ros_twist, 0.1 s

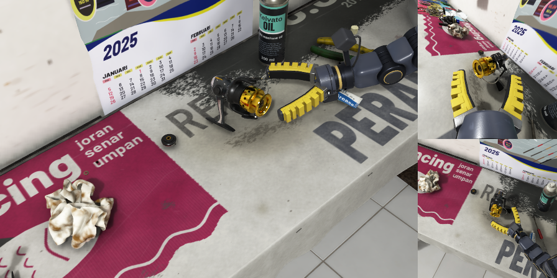R 481 122 71, 94 -30 -17, -27 -95 15, 66. Camera 785 619 564, -23 -66 -72, -92 39 -6

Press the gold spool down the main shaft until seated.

twist: {linear: {x: -0.037, y: 0.054, z: -0.002}, angular: {x: 0.38, y: 0.13, z: -0.17}}
gripper: {position: 0.027}
